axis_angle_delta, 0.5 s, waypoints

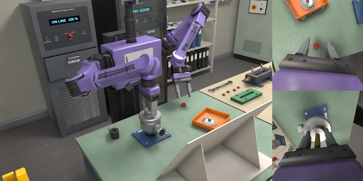R 515 -202 138, 0 0 -100, -100 3 0, 47. L 409 97 68, 52 -22 -83, -40 -92 0, 52. Camera 1247 -691 666, -78 45 -44, 53 85 -7

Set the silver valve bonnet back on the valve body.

right position: 0.0 0.1 0.0; rotation: 0.01 0.01 -1.00 24.2; gripper: 3.7
left position: 0.0 0.0 0.0
